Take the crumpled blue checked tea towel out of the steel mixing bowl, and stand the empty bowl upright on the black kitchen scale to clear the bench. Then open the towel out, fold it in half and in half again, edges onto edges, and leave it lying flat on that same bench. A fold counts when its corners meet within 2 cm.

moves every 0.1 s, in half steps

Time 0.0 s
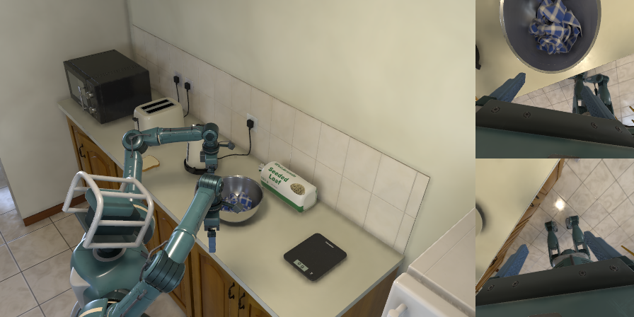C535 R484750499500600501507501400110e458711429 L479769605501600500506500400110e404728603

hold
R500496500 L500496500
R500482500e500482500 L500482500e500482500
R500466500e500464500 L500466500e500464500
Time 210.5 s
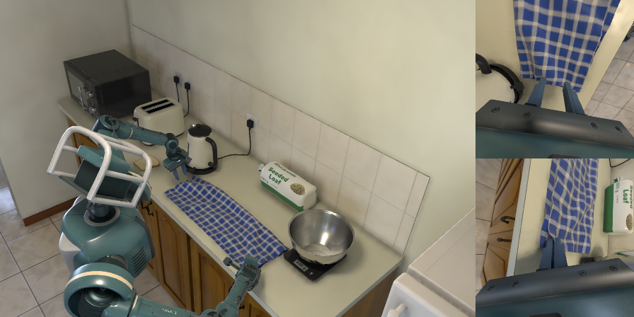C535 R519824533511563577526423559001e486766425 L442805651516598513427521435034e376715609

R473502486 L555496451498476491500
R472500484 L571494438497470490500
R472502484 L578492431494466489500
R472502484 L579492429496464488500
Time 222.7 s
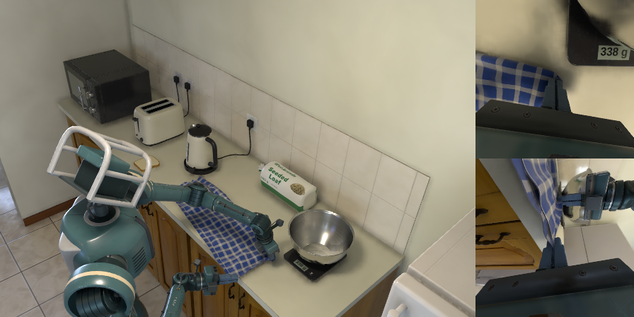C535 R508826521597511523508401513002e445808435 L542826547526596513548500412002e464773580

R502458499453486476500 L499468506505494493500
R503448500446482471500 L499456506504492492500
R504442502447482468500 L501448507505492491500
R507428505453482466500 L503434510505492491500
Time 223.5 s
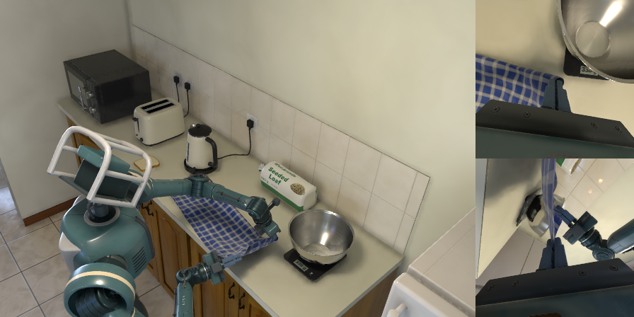C535 R510796523589490544460437566002e463797424 L542799551535590525558500419002e465766584

R510410510471488470500 L506414513505492491500e512462506
R509410511477490475500 L507414512507494492500e516460500
R509410508481492479500 L507414509507494492500e516460498
R509412508484494482500 L507416509505494493500e516462495
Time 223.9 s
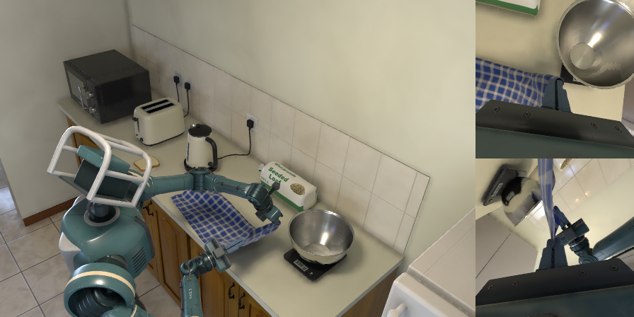C535 R512777524584483552446456572002e472788421 L543781554539587530562500421002e468758584

R507414509486494483500 L507416509505494493500e517462492
R505428509489494486500 L506430508505496496500e515468490
R505446506493496491500 L505448503505496496500e511472494
R502472503495498494500 L504472502
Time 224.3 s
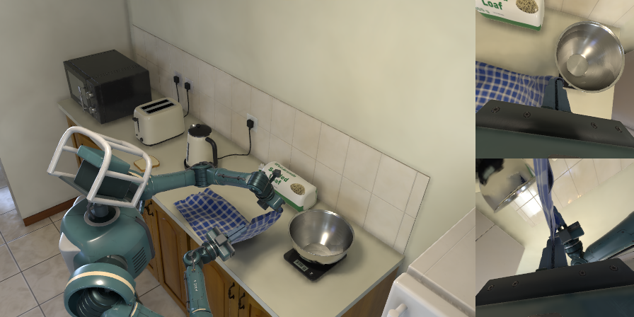C535 R513764526580480556440466573002e478780421 L545768555541585534564500423002e471751583

hold
R500500500
hold
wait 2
R501480502499500498500 L501478502500500497500
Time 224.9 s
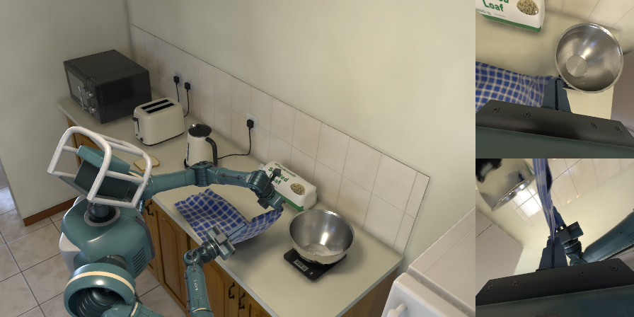C535 R513763526580479556440467573002e479779421 L545767555541585534564500423002e471750583

R502456503496500495500 L502456503503500495500
R504436505497500492500 L505436503505500493500
R504430505497500492500 L505430503506500495500e506454498
R504424505495500491500 L507424505505500493500e504436502
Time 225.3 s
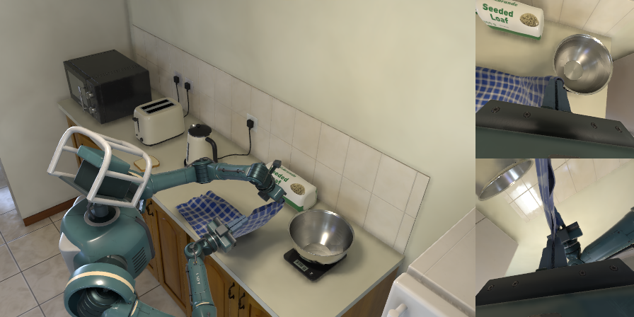C535 R514752527579477557439471574002e482774422 L546756556544582537564500423002e472744582

R504424505495500491500e512472506 L505426506507498492500e500430503
R505424503495500491500e522452505 L505426506507498492500e500436500
R505426503494498492500 L507426505505500493500e496436498
R505424503494498492500 L507424505505500493500
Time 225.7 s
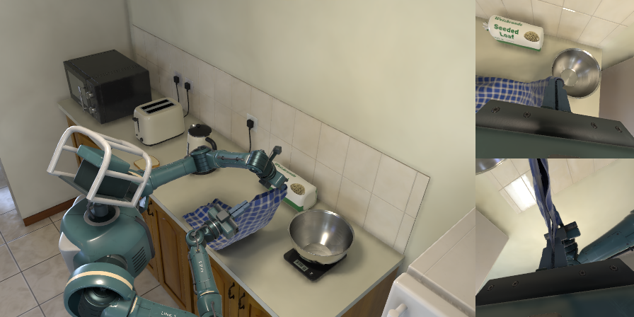C535 R515736528577475558437478574002e487764424 L547740557548578540564500424002e472730582

R504428505497500492500 L507426505507500492500
R502436503497500492500 L505436503505500493500
R502450503495500494500 L505450503505500496500
R501472502 L502472503503500498500
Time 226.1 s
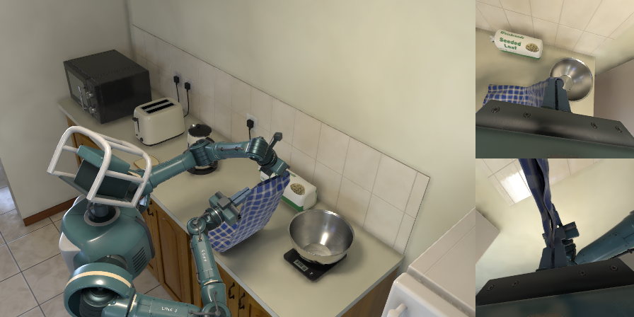C535 R515723529576473559436483575002e489755425 L548727557551575542564500423002e473723580

hold
R500498500502500499500
hold
hold
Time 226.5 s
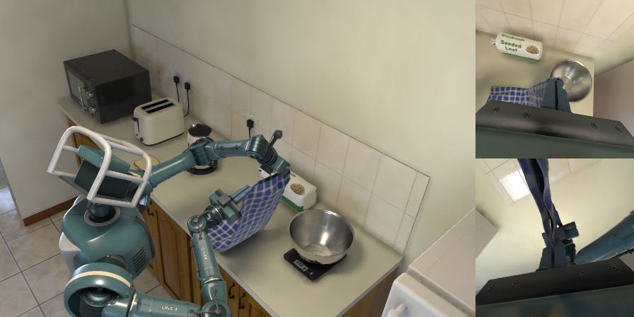C535 R515721529576472559436483575002e489754425 L548725558551574543564500423002e472722579

hold
L500500500
hold
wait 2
R507492492 L508492494502500499500
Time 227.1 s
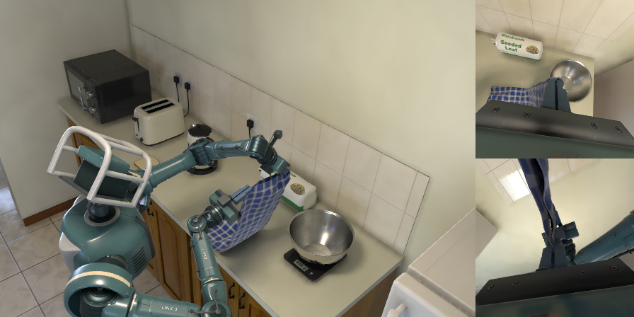C535 R515721529576472559436483575002e489754425 L548725558551574543564500423002e472722579

R516484488 L516484488502500496500
R519480482 L520480484503500495500
R518482484 L519482485503500495500
R511488491 L511488491
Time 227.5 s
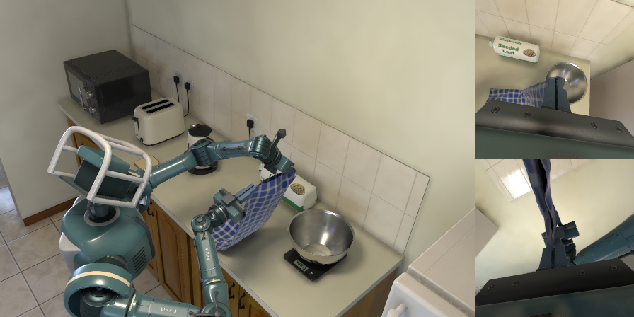C535 R519718526576472559436483575002e490752422 L551722554554572544564500423002e474720575

hold
R500500500
hold
hold
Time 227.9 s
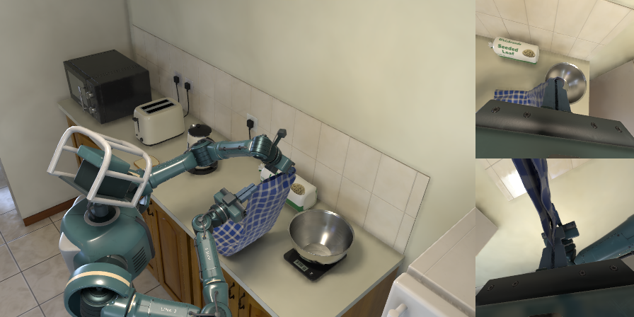C535 R519717526576472559436483575002e490752421 L552721554554572544564499423002e474719575

hold
hold
hold
hold
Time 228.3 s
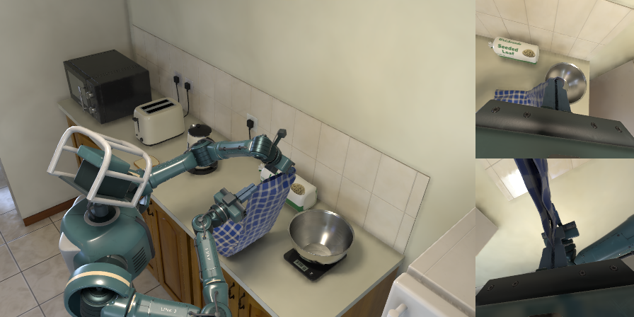C535 R519717526576472559436483575002e490752421 L552721554554572544564499423002e474720575

hold
hold
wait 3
R498524504497500500500 L499524506500498503500
R496550508496500498500 L497550510497498505500
